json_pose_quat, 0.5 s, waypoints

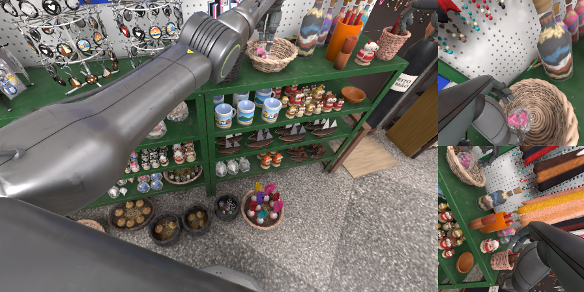R 941 -343 1042, 53 -28 -80, 68 70 21, 60, tips 17 16 148, 28 94 149, 8 95 149, -12 48 78, -25 47 71. L 937 99 955, 0 0 -100, -94 -34 0, 69, tips 18 -12 148, 28 -98 149, 8 -99 149, -11 -48 79, -26 -47 71. Camera 131 22 1300, 60 20 -78, 31 -95 0
{"right": {"position": [0.941, -0.343, 1.042], "rotation": [0.314, 0.388, 0.866, -0.020], "gripper": 0.060, "thumb": [0.017, 0.016, 0.148], "index": [0.028, 0.094, 0.149], "middle": [0.008, 0.095, 0.149], "ring": [-0.012, 0.048, 0.078], "little": [-0.025, 0.047, 0.071]}, "left": {"position": [0.937, 0.099, 0.955], "rotation": [0.001, -0.818, 0.575, 0.002], "gripper": 0.069, "thumb": [0.018, -0.012, 0.148], "index": [0.028, -0.098, 0.149], "middle": [0.008, -0.099, 0.149], "ring": [-0.011, -0.048, 0.079], "little": [-0.026, -0.047, 0.071]}}

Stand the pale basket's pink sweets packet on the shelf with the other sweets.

{"right": {"position": [0.940, -0.343, 1.042], "middle": [0.007, 0.094, 0.149], "little": [-0.026, 0.047, 0.070]}, "left": {"position": [0.929, 0.100, 0.940], "rotation": [-0.003, -0.802, 0.597, 0.006], "thumb": [0.018, -0.013, 0.148], "index": [0.028, -0.099, 0.149], "little": [-0.025, -0.047, 0.071]}}
